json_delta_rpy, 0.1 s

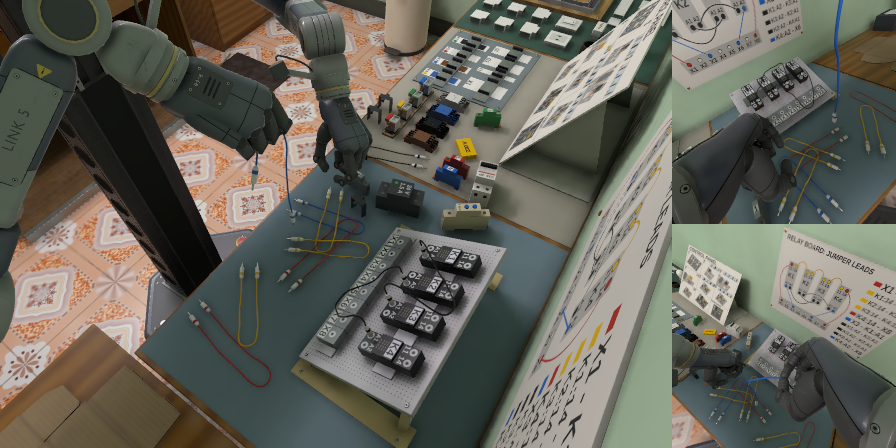R 407 -26 345, -9 35 -93, 97 26 0, 0, tips 18 40 107, 19 51 108, 7 45 64, -10 42 57, -22 41 52. L 398 111 131, -9 -35 -93, -97 26 -1, 9, tips 17 -30 106, 17 -65 108, 6 -43 74, -10 -40 66, -21 -39 60. Base. Camera 746 -315 734, -37 46 -80, 82 58 -5

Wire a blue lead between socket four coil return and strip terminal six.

{"left": {"position": {"x": 1.0, "y": -12.8, "z": 2.0}, "rotation": {"roll": -0.4, "pitch": 0.3, "yaw": 0.0}}}
